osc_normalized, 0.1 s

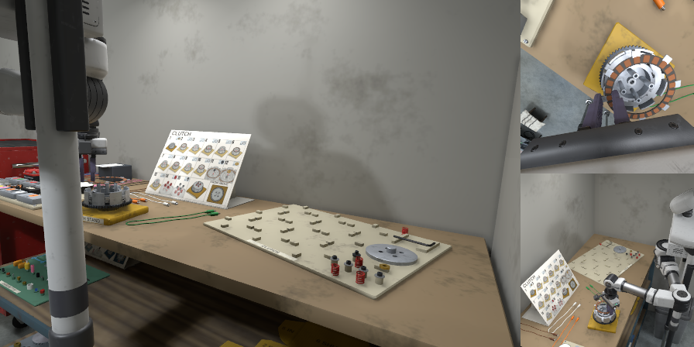R 496 297 122, 0 0 -100, 75 -66 0, 18. Base. Camera -174 -592 299, 90 42 -14, 43 -90 4

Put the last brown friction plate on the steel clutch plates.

[-0.001, 0.002, -0.033, -0.013, -0.001, 0.000, 0.83, 0.000, 0.000, 0.000]
